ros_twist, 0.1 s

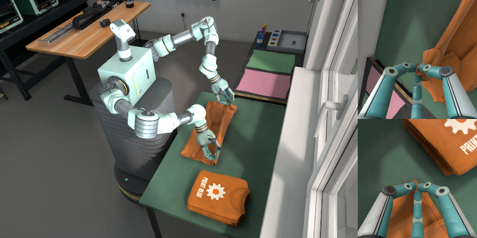R 581 -219 57, 43 -25 -87, -85 -43 -30, 1, tips 0 -11 145, 6 4 144, -6 5 144. L 560 123 132, 51 -1 -86, -46 -85 -26, 4, tips 0 11 144, 8 -5 144, -8 -5 144. Base. Camera 842 -1000 1094, -35 64 -68, 91 40 -9

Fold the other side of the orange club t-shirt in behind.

right_twist: {linear: {x: 0.000, y: 0.000, z: 0.000}, angular: {x: 0.00, y: 0.00, z: 0.00}}
right_gripper: {position: 0.000}
right_thumb: {thumb_x: 0.000, thumb_y: 0.000, thumb_z: 0.000}
right_index: {index_x: 0.000, index_y: 0.000, index_z: 0.000}
right_middle: {middle_x: 0.000, middle_y: 0.000, middle_z: 0.000}
left_twist: {linear: {x: 0.000, y: 0.000, z: 0.000}, angular: {x: 0.00, y: 0.00, z: 0.00}}
left_gripper: {position: 0.000}
left_thumb: {thumb_x: 0.000, thumb_y: 0.000, thumb_z: 0.000}
left_index: {index_x: 0.000, index_y: 0.000, index_z: 0.000}
left_middle: {middle_x: 0.000, middle_y: 0.000, middle_z: 0.000}
cmd_vel: {linear: {x: 0.000, y: 0.000}, angular: {z: 0.00}}
